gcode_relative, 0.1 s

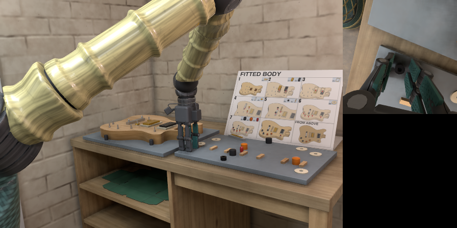R 717 -281 917, 0 1 -100, 100 -9 0, 32. Camera -277 -815 1257, 84 51 -20, 50 -86 -6

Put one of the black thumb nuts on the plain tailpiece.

G91 G1 X0.0 Y0.0 Z0.0 A0.0 B0.0 C0.0 S0.0
